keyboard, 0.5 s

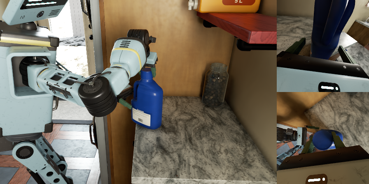R 43 351 933, 21 86 46, 92 0 -40, 56. L -4 522 970, 76 26 -59, -62 0 -79, 110. Camera 618, 0 43 90, 100 0 0

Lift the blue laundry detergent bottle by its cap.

R> x10 L> d28 f10 s21
